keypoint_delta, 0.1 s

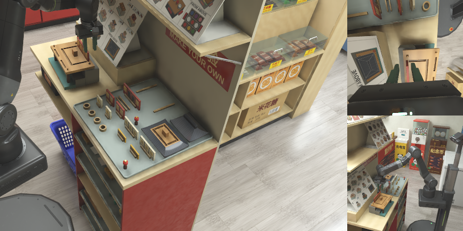R -253 1007 1424, 1 100 0, -85 1 -53, 32. Base. Camera 1179, 9 69 72, 99 -12 0

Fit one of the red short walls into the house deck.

R527514459499500501500500500
